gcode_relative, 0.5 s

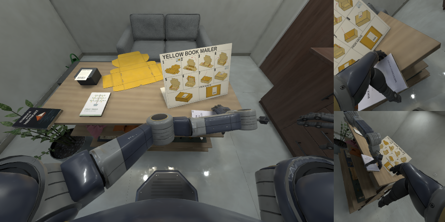R 268 -531 173, 30 30 -91, 64 64 42, 96, tips 15 -12 123, 21 106 124, 4 106 125, -13 107 122, -28 104 102. L 421 -304 6, 0 0 -100, -100 8 0, 96, tips 14 24 116, 20 -119 115, 3 -119 116, -13 -120 113, -28 -114 95. Base. Head 0 54. Camera 105 -3 552, 58 0 -81, 0 -100 0

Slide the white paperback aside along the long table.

T2 G91 G1 X2.8 Y-0.1 Z24.2
T2 M100 (thumb) -0.1 4.7 -3.1
T2 M100 (index) 0.0 -4.0 -2.5
T2 M100 (middle) 0.5 -4.6 -3.7
T2 M100 (ring) -0.1 -4.0 -3.3
T2 M100 (little) -1.0 -3.9 -4.1
